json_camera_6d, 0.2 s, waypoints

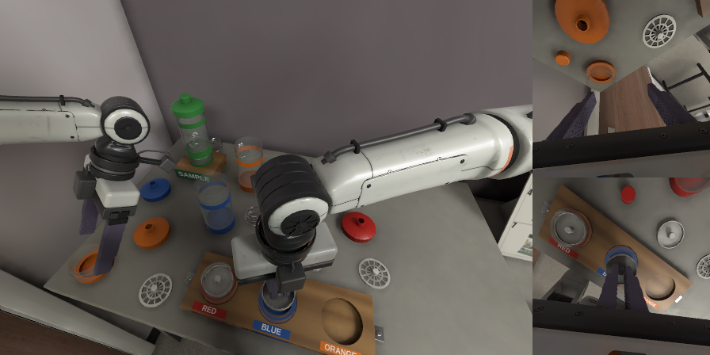R 23 199 399, 0 70 71, 98 -15 14, 12. L -328 132 429, -42 85 31, 67 52 -53, 98. Base. Head 3 45. Camera 512, 0 -70 -71
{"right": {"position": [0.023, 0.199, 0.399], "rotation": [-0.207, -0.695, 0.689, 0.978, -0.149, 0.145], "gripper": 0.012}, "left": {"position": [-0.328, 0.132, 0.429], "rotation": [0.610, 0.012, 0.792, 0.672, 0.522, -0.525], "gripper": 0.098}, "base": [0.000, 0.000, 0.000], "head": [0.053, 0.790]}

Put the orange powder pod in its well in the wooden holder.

{"right": {"position": [0.023, 0.204, 0.405], "rotation": [-0.210, -0.697, 0.686, 0.978, -0.147, 0.150], "gripper": 0.000}, "left": {"position": [-0.390, 0.148, 0.459], "rotation": [0.612, 0.013, 0.791, 0.667, 0.529, -0.525], "gripper": 0.098}, "base": [0.000, 0.000, 0.000], "head": [0.053, 0.790]}
